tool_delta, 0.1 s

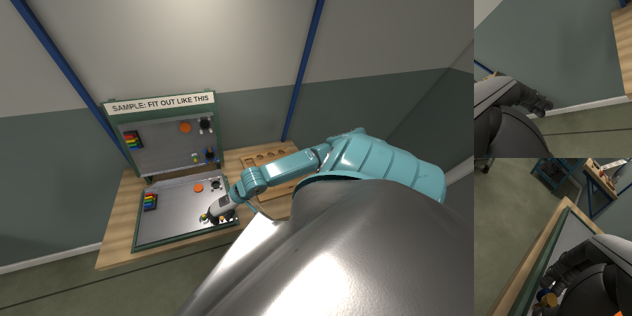R -55 580 244, -3 100 0, -98 -3 -18, 23, tips 15 28 124, 24 66 126, 6 66 125. L -447 379 -98, 0 100 0, 76 0 -65, 96, tips 15 12 123, 21 -106 124, 4 -106 125. Base. Head -50 46. Camera 634, 0 72 69, 100 0 0

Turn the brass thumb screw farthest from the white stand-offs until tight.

R496499499500500460501t500501500i500500500m500500500 L500500500 B500500500
